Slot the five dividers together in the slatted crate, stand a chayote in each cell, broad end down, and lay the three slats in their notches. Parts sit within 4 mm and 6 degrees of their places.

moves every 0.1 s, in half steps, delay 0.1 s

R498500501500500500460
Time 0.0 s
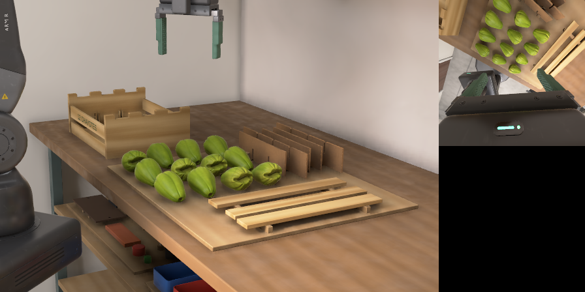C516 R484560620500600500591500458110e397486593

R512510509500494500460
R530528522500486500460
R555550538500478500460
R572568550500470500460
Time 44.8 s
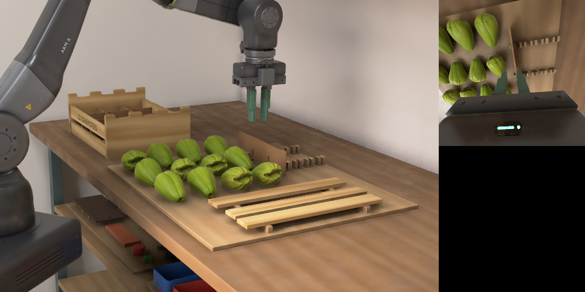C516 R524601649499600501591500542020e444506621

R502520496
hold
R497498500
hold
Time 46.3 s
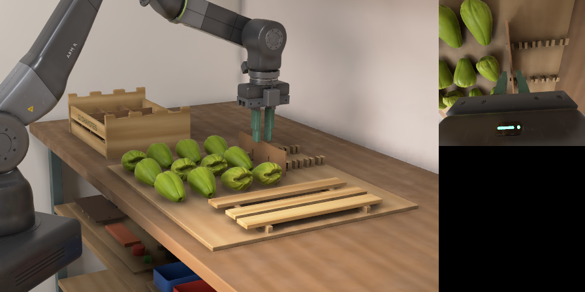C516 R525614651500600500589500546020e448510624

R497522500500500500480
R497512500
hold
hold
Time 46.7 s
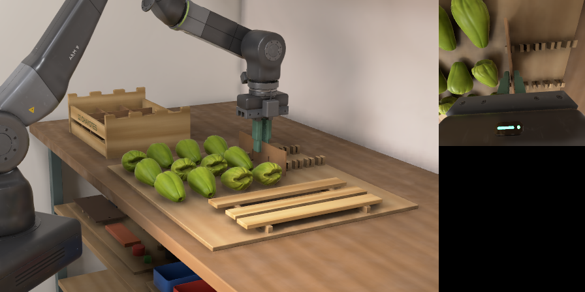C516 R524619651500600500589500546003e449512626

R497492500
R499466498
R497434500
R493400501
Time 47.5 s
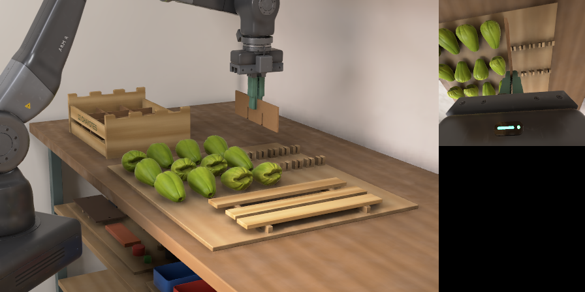C516 R519593655500600500592500538003e440504622

R396486565500552500500
R387496573500556500500
R387498573501556502500
R387498573501556502500
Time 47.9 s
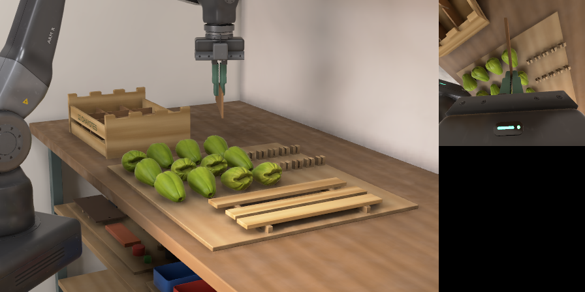C516 R498589669501600500600499500003e426498623

R386498571501556502500
R384498572501556502500
R387500573501558502500
R387500573500558500500
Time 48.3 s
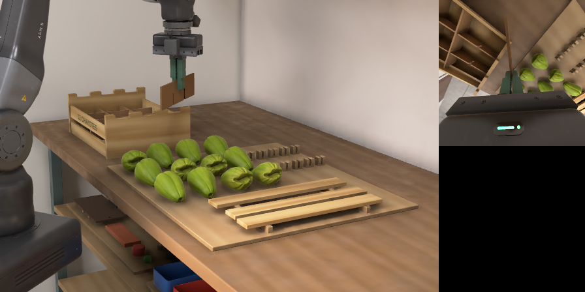C516 R473589685501600500591499459003e414495624

R390502570500554500500
R409520558501544502500
R435540543501534502500
R467548523501520502500
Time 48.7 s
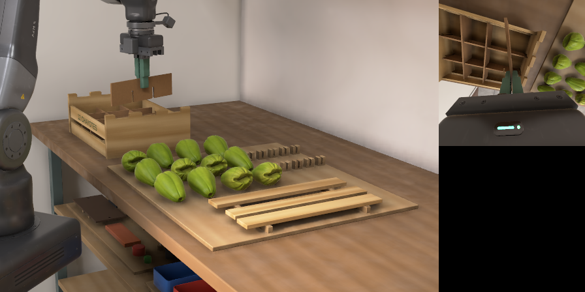C516 R452592699501600499571499429003e406495628

R489544506
R499524498
hold
hold
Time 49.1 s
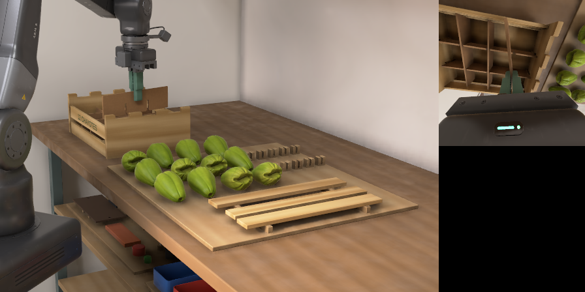C516 R449600701500600500566500425003e406496633

hold
hold
R502500496
hold
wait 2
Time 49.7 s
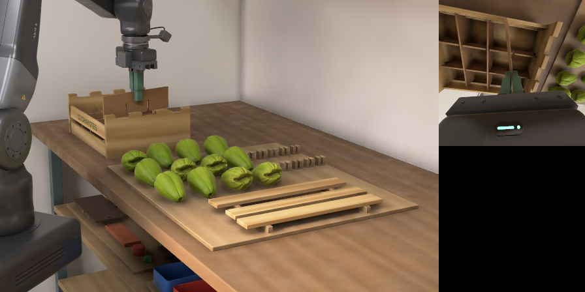C516 R450600701500600500567500425003e406496633

R499512498
R500524497502502499500
R500524497502516499500
R499512498500528500500
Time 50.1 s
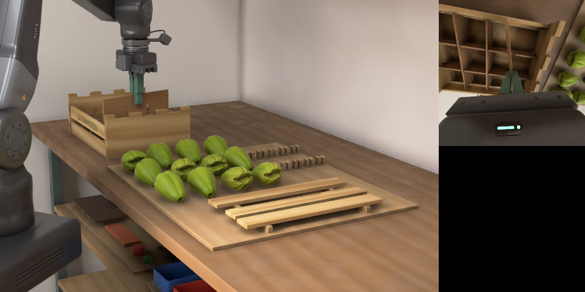C516 R450603701500600500566500425003e406497634

R499508498500532500500
R499510498500528500500
R499516498500516500500
R499522498
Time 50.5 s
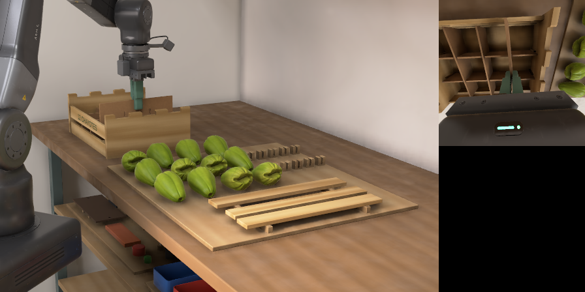C516 R450606701500600500549500413003e407498635

R500526497
R500530497
R499534498
R499536498
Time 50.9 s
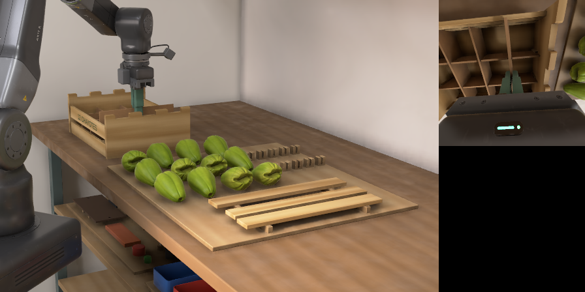C516 R450611701500600500547500412003e408499638

R499536498
R500536497
R500520497
hold
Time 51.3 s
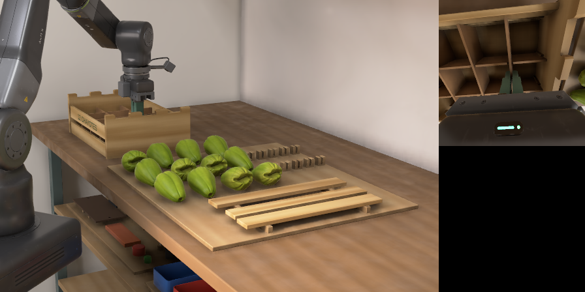C516 R450619701500600500547500412003e410502642

hold
R499498498
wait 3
R500498497500500500517
hold
hold
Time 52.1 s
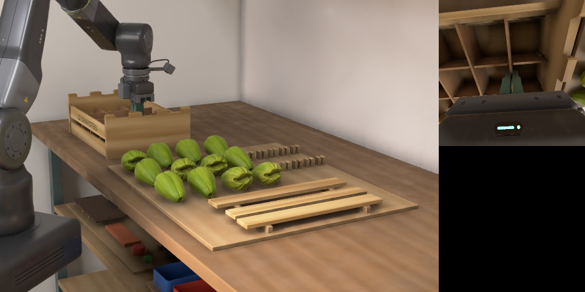C516 R450620701500600500547500412003e410502642

hold
hold
hold
R500488500
R499462498
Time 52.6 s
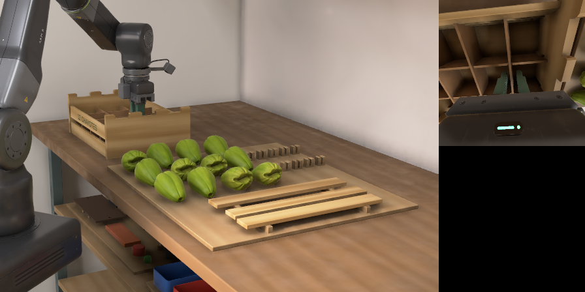C516 R450620701500600500547500412020e410502642

R500434497502506499500
R502410493502522496500
R508406481504538492500
R518426458503554488500
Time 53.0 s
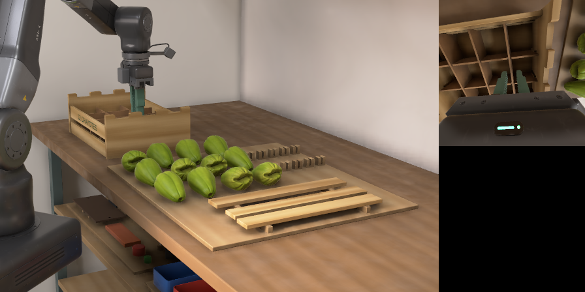C516 R450607700502600500540500409020e407498635

R530456434502564486540
R541482412502566486540
R547498395499566486540
R550504388496566485540
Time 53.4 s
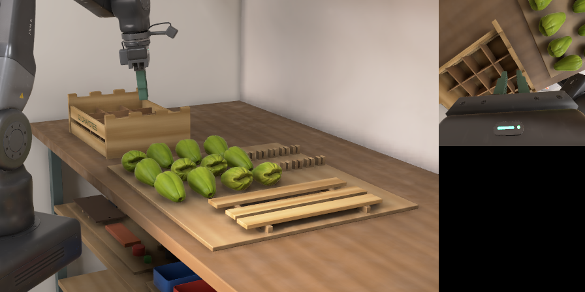C516 R456596688511599500497500400020e404492622

R547506388495568486540
R546506386495568486540
R547508385492566486540
R547508385489566489521
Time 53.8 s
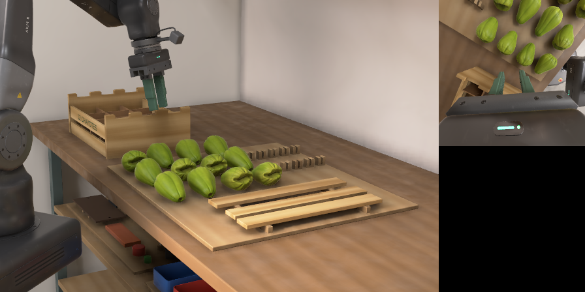C516 R467598663518598489449500414043e404490613

R544512387487566490500
R537524398487566490500
R527534421487562493500
R514538453488550494500
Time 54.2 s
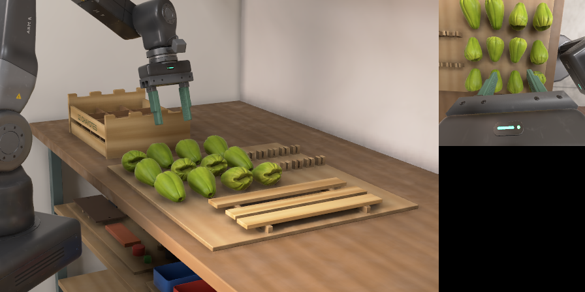C516 R476601640516595473414500449064e408490611

R505532481492534496500
R499518493
R499504498
hold
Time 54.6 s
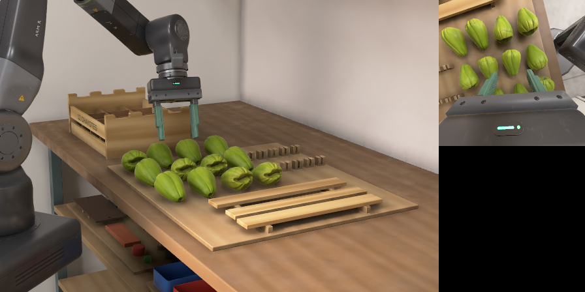C516 R478607634510593464404500473064e414492616

R498498501500500500500
R499506496497500500500
R500526487488498497500
R501544482482496496500
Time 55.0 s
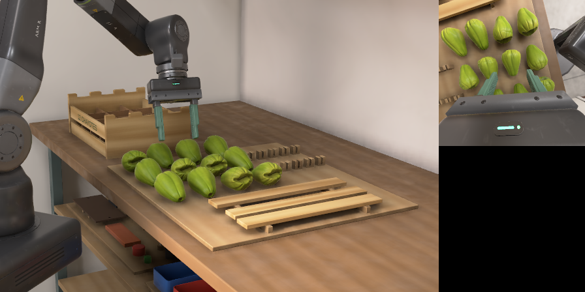C516 R478608633510592463404500473064e415493617

R504550482481496495500
R504550479479496493500
R504548479481496492500
R504542482482498494500
